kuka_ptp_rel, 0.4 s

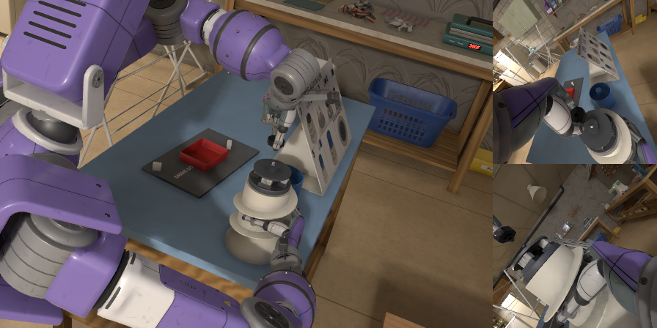R joints 93 25 -96 71 -141 -30 -65, 570 104 116, -25 97 -1, 96 25 10, 96, tips 14 -15 122, 21 105 125, 4 101 127, -13 117 116. L joints 153 18 -115 84 93 -104 125, 561 128 290, 0 0 -100, -35 -94 0, 18, tips 15 -23 124, 15 -68 125, 7 -45 63, -11 -43 56. Torso joints 398. Base. Camera 37 -702 807, 42 75 -52, 91 -39 17

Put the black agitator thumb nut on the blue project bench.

R: PTP_REL {A1 -0.04, A2 -0.10, A3 -0.09, A4 -0.26, A5 -0.02, A6 -0.17, A7 0.09}
R: GRIP(88.5)
L: PTP_REL {A1 -0.23, A2 20.48, A3 -0.19, A4 19.64, A5 -14.10, A6 12.08, A7 -18.27}
L: GRIP(2.4)
